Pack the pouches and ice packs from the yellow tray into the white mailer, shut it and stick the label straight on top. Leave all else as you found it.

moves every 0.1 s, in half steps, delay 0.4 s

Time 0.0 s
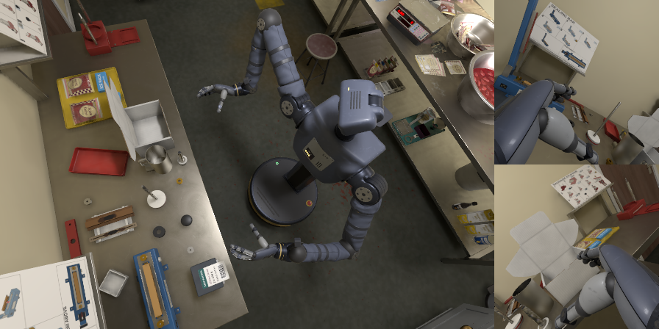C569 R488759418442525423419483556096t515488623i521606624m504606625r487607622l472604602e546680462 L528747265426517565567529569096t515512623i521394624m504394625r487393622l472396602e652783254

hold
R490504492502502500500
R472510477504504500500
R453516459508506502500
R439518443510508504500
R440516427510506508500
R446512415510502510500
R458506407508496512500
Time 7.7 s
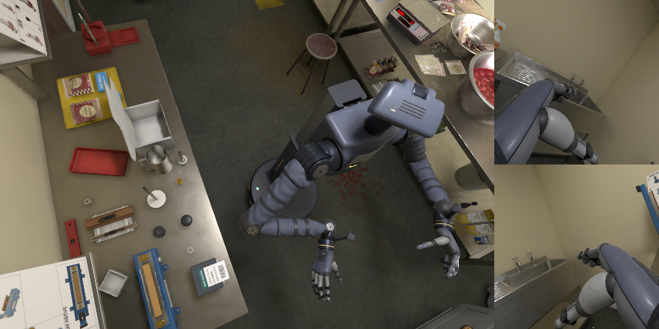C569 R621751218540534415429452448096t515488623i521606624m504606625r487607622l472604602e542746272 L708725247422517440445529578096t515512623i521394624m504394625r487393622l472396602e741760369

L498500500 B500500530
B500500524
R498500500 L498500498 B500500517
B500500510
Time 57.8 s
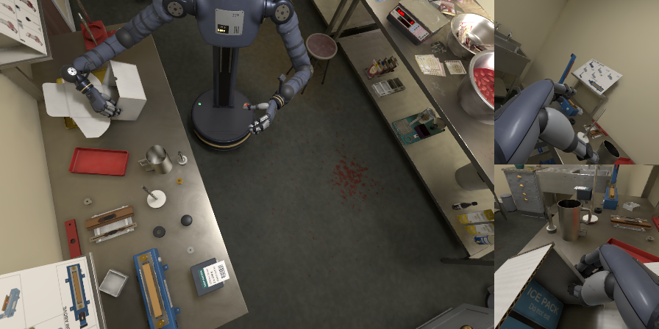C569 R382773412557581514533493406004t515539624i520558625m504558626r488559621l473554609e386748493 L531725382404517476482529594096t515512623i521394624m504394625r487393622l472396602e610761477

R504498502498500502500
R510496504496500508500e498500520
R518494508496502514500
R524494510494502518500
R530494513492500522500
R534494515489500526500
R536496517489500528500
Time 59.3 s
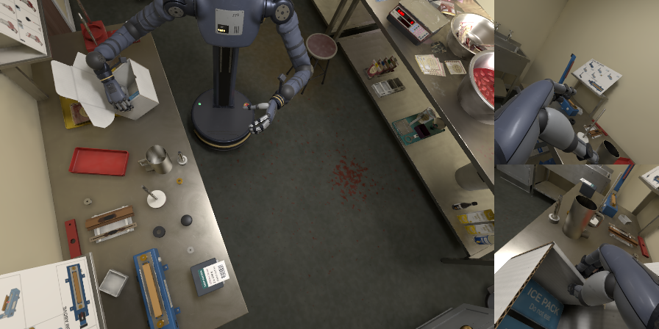C569 R397772417518598498536491407004t515539624i520558625m503558626r488558621l473554609e391753514 L531725382404517476482529594096t515512623i521394624m504394625r487393622l472396602e610761477

R536512511489500528500
R538512503487500526500
R540516493488500524500
R544518479490500524500
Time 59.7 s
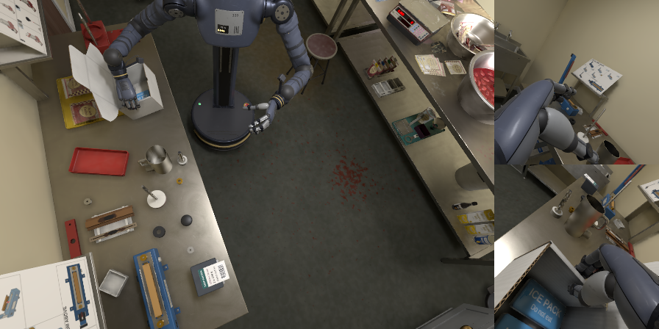C569 R403774420498600490537492408004t515539624i520558625m503557625r488558621l473554609e395756521 L531725382404517476482529594096t515512623i521394624m504394625r487393622l472396602e610761477

R547516463490500524500t502525489i500486495r500499500
R543510449492498516500 L502500500
R535506441
R525506435500500502500e514522426
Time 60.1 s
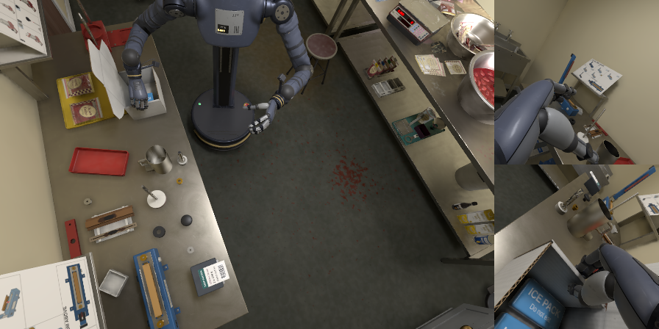C569 R410778419479596482539492408004t515539624i520558625m503557625r488557621l473554609e400759522 L531725382404517476482529594096t515512623i521394624m504394625r487393622l472396602e610761477

R519506432
R519506430
R517506430
R517506432t501524489i500485494
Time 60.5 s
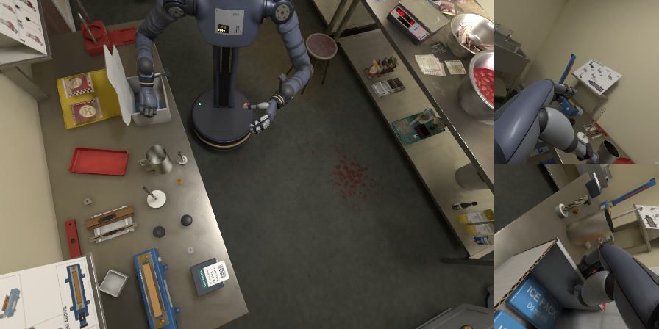C569 R418779408469593478540492409004t516539624i520558625m503557625r488557621l473554609e402764509 L531724382404517476482529594096t515512623i521394624m504394625r487393622l472396602e610761477

R519506436
R517506448
R511506462t500524489r500498499
R507506474
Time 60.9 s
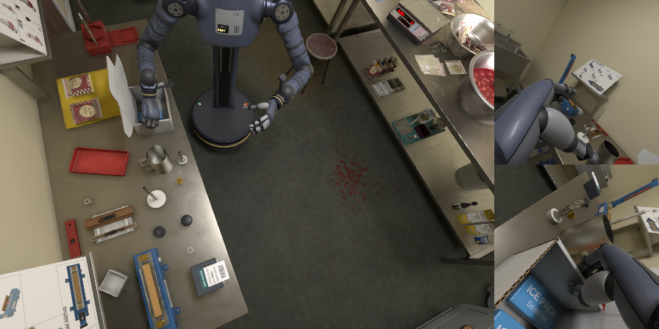C569 R422779393469592478540492409004t516539624i520558625m503557625r488557621l473554609e405766493 L531725382404517476482529594096t515512623i521394624m504394625r487393622l472396602e610761477

R506506480
R504506486
hold
hold
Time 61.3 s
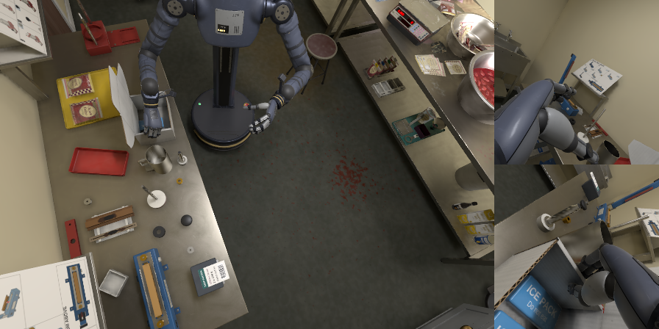C569 R425779383469592478540492409004t515539624i520558625m503557625r488557621l473554609e408766484 L531725382404517476482529594096t515512623i521394624m504394625r487393622l472396602e610761477

hold
Rt500513495i501492497m501495498r500499500
Rt500499500i500499500m500499500r500499500
Rt500499500i500502500m500501500r500502500l500502500
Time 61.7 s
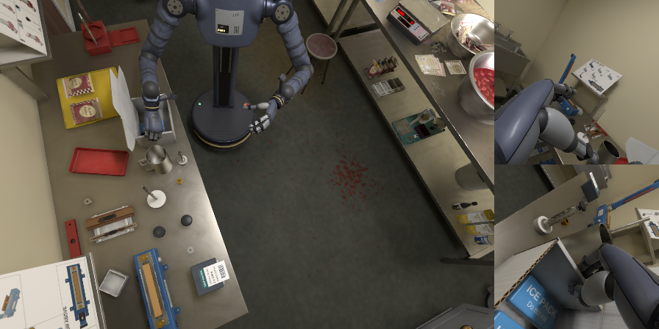C569 R426779381469592478540492409004t515538624i520559625m504557626r487557621l473554609e409766483 L531725382404517476482529594096t515512623i521394624m504394625r487393622l472396602e610761477

Rt500498500i499503500m500503500r500503500l500503500
Rt500497500i499504500m500504500r500505500l500505500
Rt500491500i500508500m500509500r500508500l500508500 L498500500
Rt500483500i501514500m500513499r500510501l500515500
Rt500486500i501510500m500512499r500511501l500516500
Ri501506500m500508500r500509501l500512500
Rl500507500
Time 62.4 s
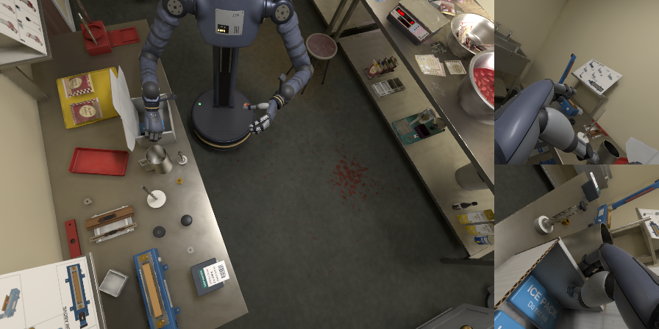C569 R426780381469593478540492409012t515535624i519562625m504561626r487560621l473558609e409766483 L531725382404517476482529594096t515512623i521394624m504394625r487393622l472396602e610761477

Rr500503500
hold
hold
hold
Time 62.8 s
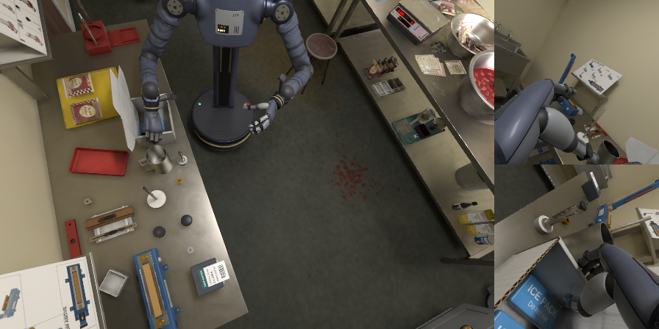C569 R426780381469593478540492409039t515520624i520574625m504574625r487573622l473575610e409766483 L531725382404517476482529594096t515512623i521394624m504394625r487393622l472396602e610761477

R500482502
R500462504
R500446506
R502442506
R500450506
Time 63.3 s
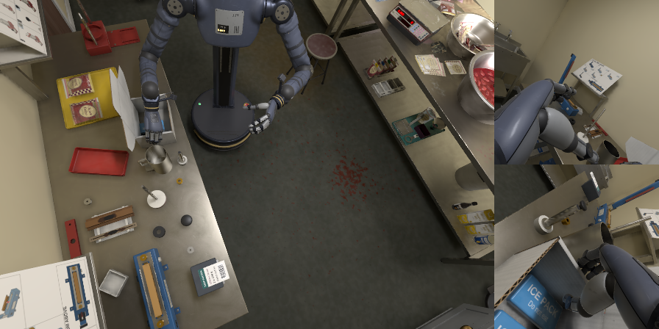C569 R426778381469593478540492409040t515519624i520574625m504574625r487575622l473577610e408766483 L531725382404517476482529594096t515512623i521394624m504394625r487393622l472396602e610761477

R500462506e498494484
R498470506
R500474506
R500484504
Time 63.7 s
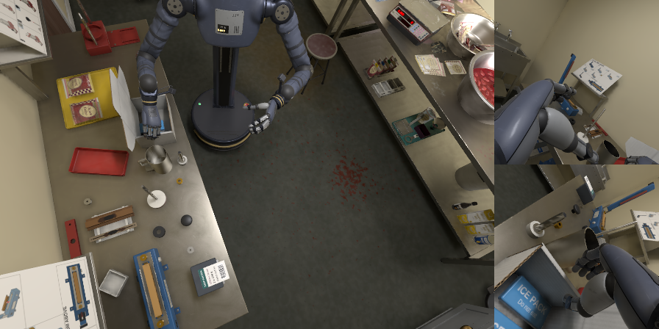C569 R426767382469593478540492409040t515519624i520574625m503574625r487575622l473577610e406763479 L531725382404517476482529594096t515512623i521394624m504394625r487393622l472396602e610761477

hold
hold
hold
Re488490502
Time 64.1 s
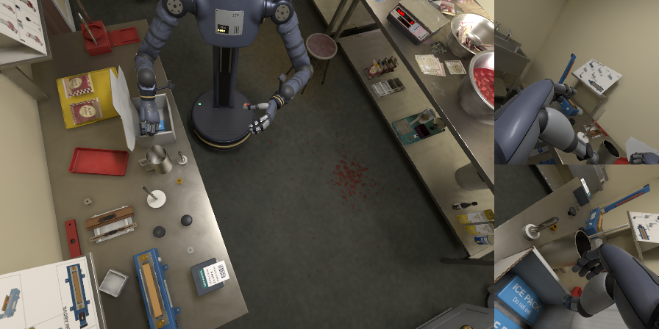C569 R426762384469593478540492409040t515519624i520574625m503574625r487575622l473577610e406762476 L531725382404517476482529594096t515512623i521394624m504394625r487393622l472396602e610761477

Re462472503
Re444456505
Re442450505
Re446446503
Re448444501
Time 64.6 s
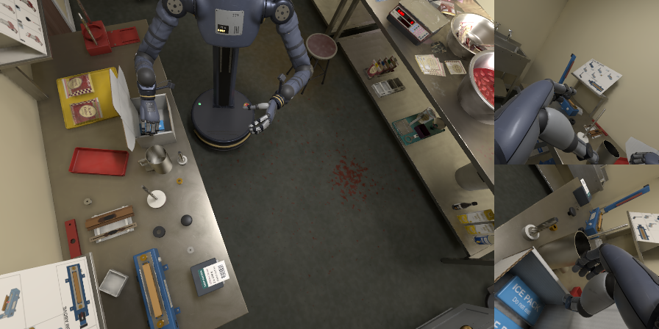C569 R426762383469593478540492409040t515519624i520574625m503574625r487575622l473577610e402760477 L531725382404517476482529594096t515512623i521394624m504394625r487393622l472396602e610761477

Re460454501
hold
hold
hold
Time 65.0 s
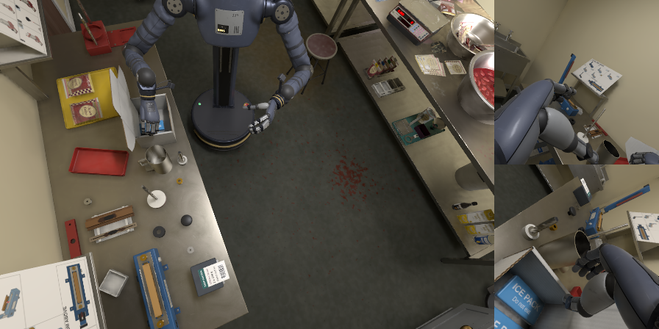C569 R426762384469592478540492409040t515519624i520574625m503574625r487575622l473577610e390749478 L531725382404517476482529594096t515512623i521394624m504394625r487393622l472396602e610761477

R496480514498496498500
R493458528496492496500
R487436544492488494500
R483422554490486492500t500496500i501504500m500504500r500504500l499504500
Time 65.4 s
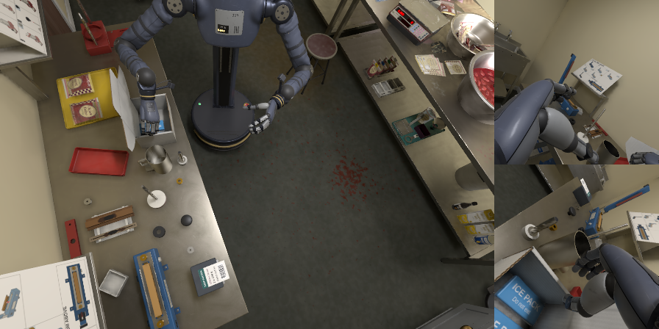C569 R426762384469593478540492409040t515519624i520574625m503574625r487575622l473577610e388746478 L531725382404517476482529594096t515512623i521394624m504394625r487393622l472396602e610761477

R479416560488484492500t500487500i501513500m500513500r500513500l499513499
R477414562488484494500t500479500i500520500m501519500r500517501l500515498e469462569
R473416559488486496500t500476500i500521500m501523500r500523500l500517495e493498560 L502500500
R467418559488490496500t500475496i500525495m500526496r500521498l500518492
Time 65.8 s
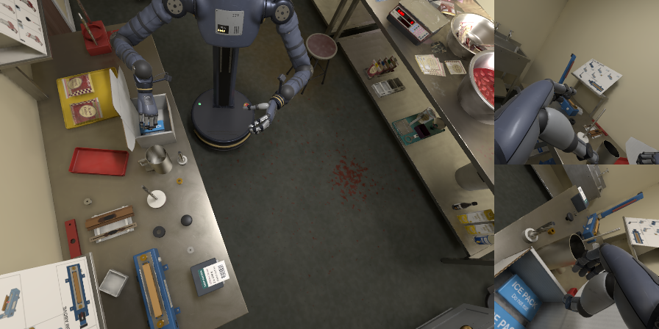C569 R424752390474592472546487412040t515519624i521574625m504575625r487575622l473577610e380738486 L531725382404517476482529594096t515512623i521394624m504394625r487393622l472396602e610761477

R457422559486492496500t499481494i500523492m500523493r500521494l500518489
R447426559486494498500t498485493
R437432555486500498500t500491495m500507496r500511495 L498500500
R427442551486504500500
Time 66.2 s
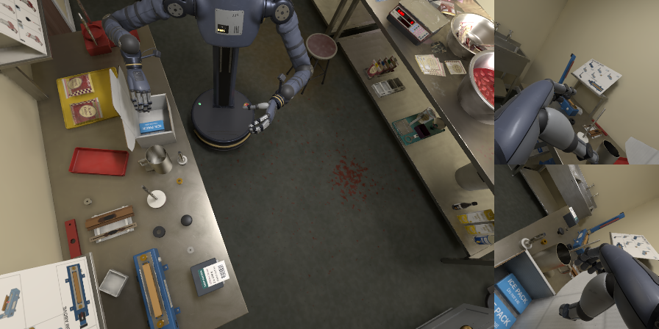C569 R419734402481590461554476419087t515495624i521597626m504598626r487597622l472596606e378736499 L531724382404517476482529594096t515512623i521394624m504394625r487393622l472396602e610760477

R415456544486510502500m500501500l499504497
R405468536488514502500
R399486526488520502500
R396504516488524502500l499504497
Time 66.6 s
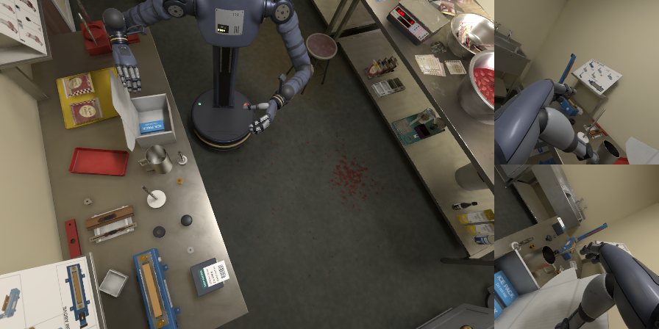C569 R408718414484585450556466424096t514477617i521617618m504617619r487616616l473608599e383744505 L531725382404517476482529594096t515512623i521394624m504394625r487393622l472396602e610760477

R398522510492524504500
R402534506494522506500l499504497
R408550504498518508500
R414560502500516508500
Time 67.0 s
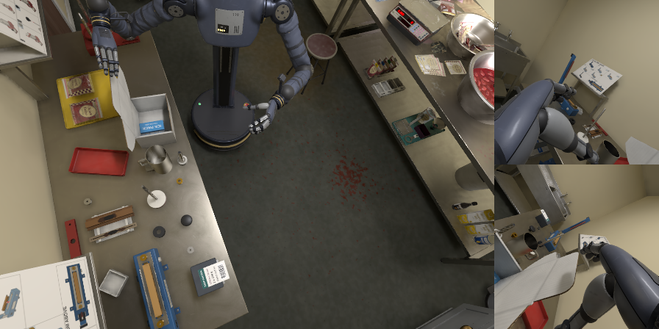C569 R388712421477580444548459422096t515477617i521617618m504617619r487618615l473611598e388750508 L531725382404517476482529594096t515512623i521394624m504394625r487393622l472396602e610760477

R420568500504512508500
R428576499506510508500
R434582497508508508500
R438584497510506508500
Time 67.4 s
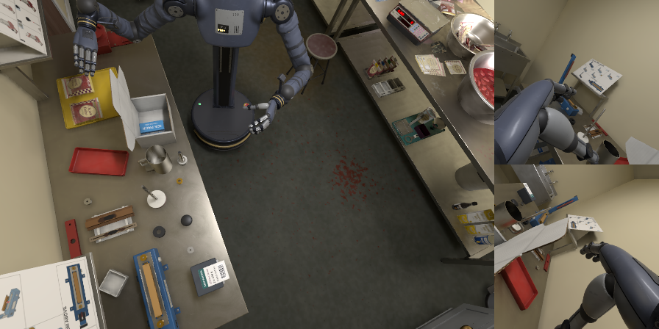C569 R368721423466577445538458418096t515477617i521617618m504617619r487618615l472615595e393756511 L531725382404517476482529594096t515512623i521394624m504394625r487393622l472396602e610760477

R442586497512504508500
R446588495514502510500
R450592493516500508500
R452592493516500508500
